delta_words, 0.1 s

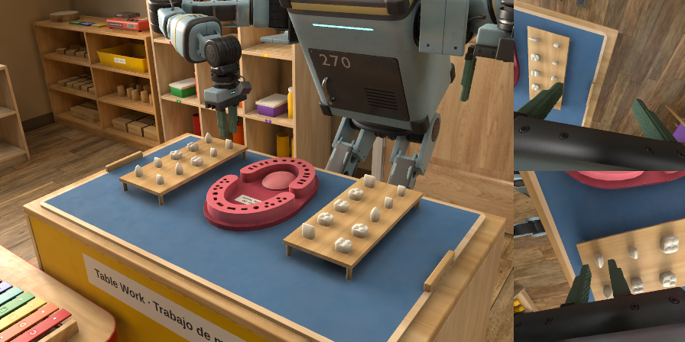R -97 490 1280, 0 100 0, -62 0 -79, 28. L 407 295 858, -6 100 1, 81 6 -59, 110. Base. Camera 586, -2 43 90, 100 5 0

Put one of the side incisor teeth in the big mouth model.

R right 0 L right 18 down 18 away 4 tipaway 2 cw 1 tipleft 1 B500500500
